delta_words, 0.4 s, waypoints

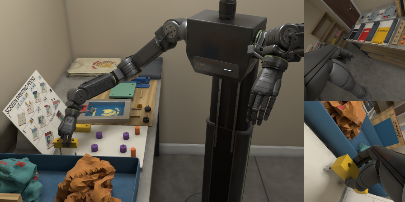R -376 858 1200, -26 96 3, -8 1 -100, 24, tips 13 21 104, 20 57 105, 5 58 105, -8 35 48, -18 34 43. L 271 469 784, 0 100 0, 55 0 83, 81, tips 13 10 103, 18 -89 104, 3 -90 105, -11 -90 102, -24 -88 86. Base. Camera 962, -1 48 88, 100 2 0

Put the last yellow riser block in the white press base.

R right 1 down 22 near 1 tipaway 0 close 15t503525491i498487496m499488495r500500501l500500500 L right 1 tipaway 0 B500500500
